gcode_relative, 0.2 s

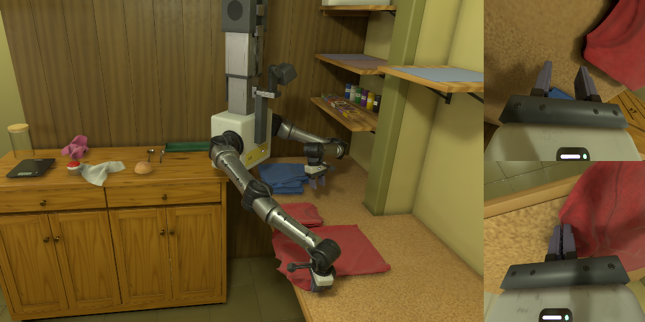R 643 -484 15, -14 15 -98, -65 73 20, 3. L 405 52 124, 21 1 -98, -44 -89 -10, 40. Base. Camera 955 -1431 891, -51 77 -39, 83 56 2

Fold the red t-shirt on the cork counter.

T1 G91 G1 X-1.8 Y1.2 Z6.7 A-0.1 B-0.2 C0.0 S0.8
